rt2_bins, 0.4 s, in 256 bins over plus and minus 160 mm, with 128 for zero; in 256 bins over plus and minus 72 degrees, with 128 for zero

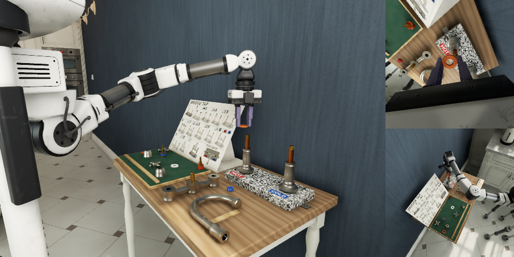R 782 -265 215, -1 0 -100, 71 -71 -1, 31. Base. Camera -14 -577 372, 81 55 -20, 56 -83 -1

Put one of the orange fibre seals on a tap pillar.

0 128 118 129 128 128 128 255 128 128 128
